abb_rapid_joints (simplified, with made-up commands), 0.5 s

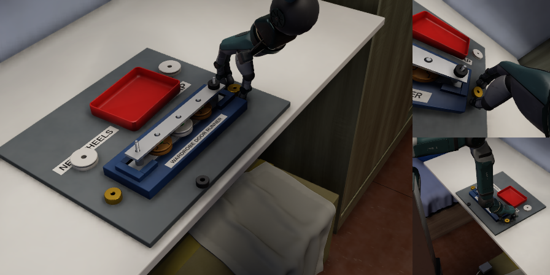R joints 80 81 97 -38 6, 167 -498 28, 7 -3 -100, 10 -99 4, 36, tips 15 21 124, 24 73 126, 6 72 125. Torso joints 937. Base. Camera 600 249 639, -34 -68 -65, -88 47 -3
MoveAbsJ [80.0,81.3,97.5,-38.1,5.6], v10, fine, tool0;
g_MoveTo 35.7;
Set_thumb [15.4,21.5,124.4];
Set_index [24.0,72.7,125.5];
Set_middle [6.2,71.8,125.0];
Set_torso [936.6];
Set_base [0.0,0.0,0.0];

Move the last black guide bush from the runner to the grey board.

MoveAbsJ [78.0,73.3,104.9,-37.1,3.3], v100, fine, tool0;
g_MoveTo 28.6;
Set_thumb [15.4,26.5,123.9];
Set_index [23.6,68.2,124.7];
Set_middle [6.2,70.2,124.5];
